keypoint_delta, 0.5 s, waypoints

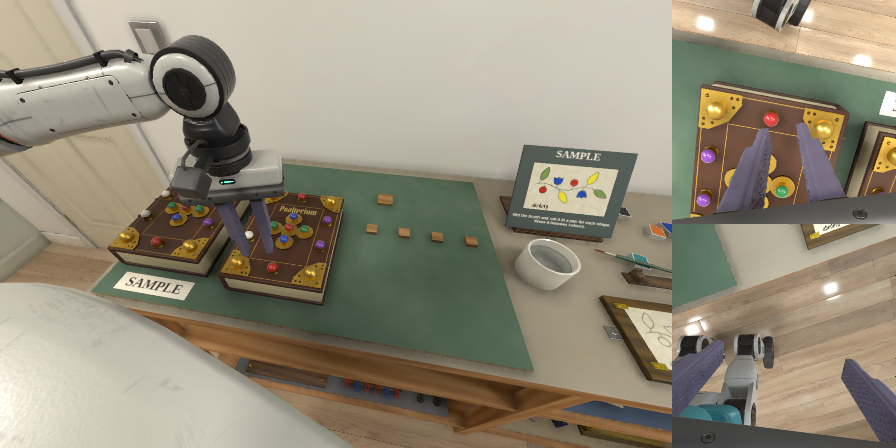R 385 183 -7, 0 100 0, 80 0 -60, 128. L -136 339 276, 0 100 0, -99 0 -16, 29. Base. Head 27 46. Camera 478, 0 72 69, 100 0 0

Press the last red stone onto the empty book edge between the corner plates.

R500500500 L380468520475500457524499542 B500500500
